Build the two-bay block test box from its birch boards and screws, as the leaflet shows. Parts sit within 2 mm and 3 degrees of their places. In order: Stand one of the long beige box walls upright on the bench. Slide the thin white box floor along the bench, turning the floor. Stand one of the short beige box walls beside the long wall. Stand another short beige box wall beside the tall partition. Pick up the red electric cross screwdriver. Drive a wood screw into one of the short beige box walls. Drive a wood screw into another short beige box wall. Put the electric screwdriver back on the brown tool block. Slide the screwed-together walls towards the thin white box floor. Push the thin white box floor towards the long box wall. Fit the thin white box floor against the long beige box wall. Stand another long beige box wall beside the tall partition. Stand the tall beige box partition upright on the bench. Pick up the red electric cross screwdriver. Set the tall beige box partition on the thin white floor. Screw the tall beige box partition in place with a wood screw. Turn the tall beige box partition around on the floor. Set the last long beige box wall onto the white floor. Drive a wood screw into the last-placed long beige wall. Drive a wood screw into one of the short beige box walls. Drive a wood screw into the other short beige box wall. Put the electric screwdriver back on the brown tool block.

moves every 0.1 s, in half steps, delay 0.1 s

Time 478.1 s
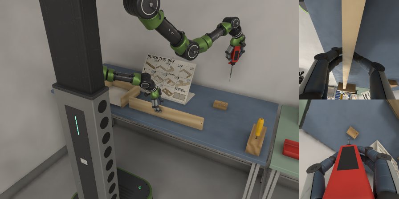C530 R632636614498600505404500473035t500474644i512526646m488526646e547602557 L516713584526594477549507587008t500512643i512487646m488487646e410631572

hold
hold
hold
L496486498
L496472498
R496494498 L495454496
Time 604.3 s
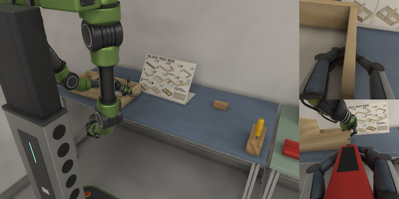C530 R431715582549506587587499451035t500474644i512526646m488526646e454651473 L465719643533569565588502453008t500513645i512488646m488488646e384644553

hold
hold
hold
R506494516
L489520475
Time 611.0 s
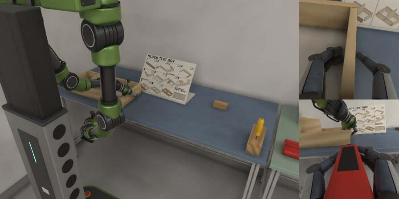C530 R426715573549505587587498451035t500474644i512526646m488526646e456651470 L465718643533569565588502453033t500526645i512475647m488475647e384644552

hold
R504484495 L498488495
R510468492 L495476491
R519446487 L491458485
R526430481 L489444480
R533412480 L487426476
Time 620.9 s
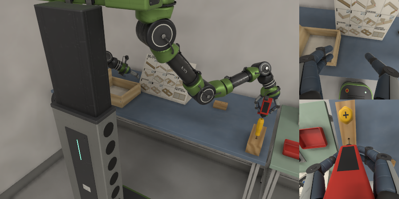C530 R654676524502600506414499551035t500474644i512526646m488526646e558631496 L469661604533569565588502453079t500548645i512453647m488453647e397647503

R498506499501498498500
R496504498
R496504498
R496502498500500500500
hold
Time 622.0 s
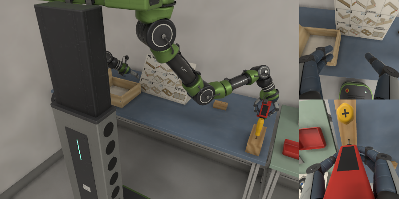C530 R654681524502600506413499550035t500474644i512526646m488526646e558632495 L469661604533569565588502453079t500548645i512453647m488453647e397647503

R498542499
R498542499
R496538498
R496530498
R496520498
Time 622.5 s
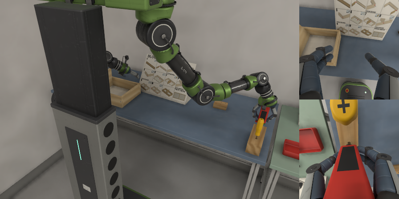C530 R654690524502600506413499550035t500474644i512526646m488526646e558632495 L469661604533569565588502453079t500548645i512453647m488453647e397647503

R496510498
hold
R497498501
hold
hold
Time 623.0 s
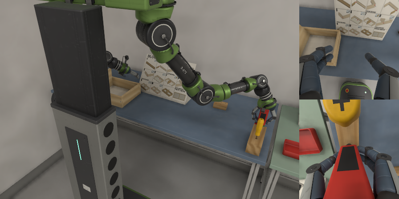C530 R654693524502600506413499550035t500474644i512526646m488526646e558632495 L469661604533569565588502453079t500548645i512453647m488453647e397647503

hold
R496496498t500531486i500474490m500474491
Rt500511497i500490498m500491498
Rt500499500i500501500m500501500
Rt500498500i500502500m500502500
R498498499t500498500i500503500m500503500
R498498499t500497500i500503500m500504500
Rt500492501i500508500m500507500
Rt500493501i500506500
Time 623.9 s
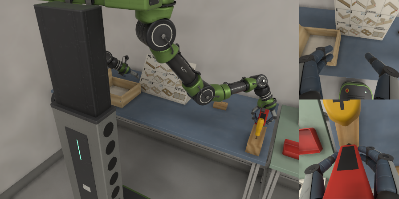C530 R654692524502600506413499550047t500468644i512531646m488532647e558632495 L469661604533569565588502453079t500548645i512453647m488453647e397647503

hold
hold
R496496498
R496480498
R498462499
R498436499
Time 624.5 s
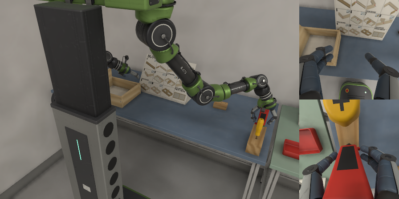C530 R654691524502600506413499550055t500463645i512535646m488536647e557632495 L469661604533569565588502453079t500548645i512453647m488453647e397647503

R497416501
R497396501
R496384498
R490380493
R481384485t500496500i500505500m500504500
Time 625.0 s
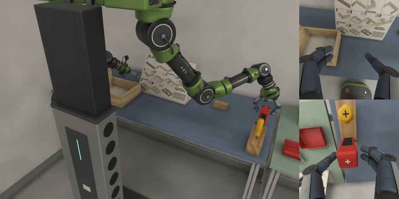C530 R654671524503600506413500550055t500463645i512535646m488536647e559631496 L469661604533569565588502453079t500548645i512453647m488453647e397647503

R463394475t500488500i500512500m500512500
R450404464
R440418458i500508500
R439432455
R446448460
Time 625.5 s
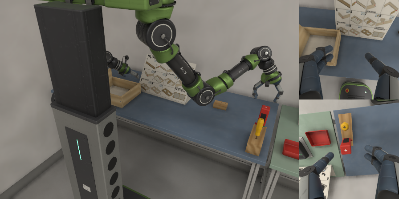C530 R645650517503600506413500550078t500452645i512547646m488547647e556634493 L469661604533569565588502453079t500548645i512453647m488453647e397647503

R457462470
R473476481
hold
hold
hold
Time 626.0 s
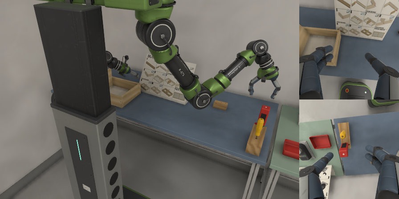C530 R638644512503600506413499550079t500451645i512547646m488547647e554635492 L469661604533569565588502453079t500548645i512453647m488453647e397647503

hold
hold
hold
hold
hold
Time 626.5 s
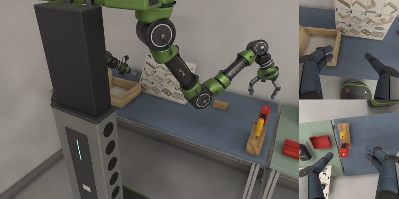C530 R639644512502600506413499550079t500451645i512547646m488547647e554635492 L469661604533569565588502453079t500548645i512453647m488453647e397647503

hold
hold
hold
hold
hold
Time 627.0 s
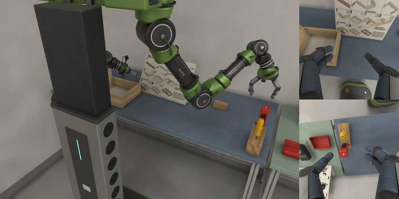C530 R639644512502600506413499550079t500451645i512547646m488547647e554635492 L469661604533569565588502453079t500548645i512453647m488453647e397647503

done
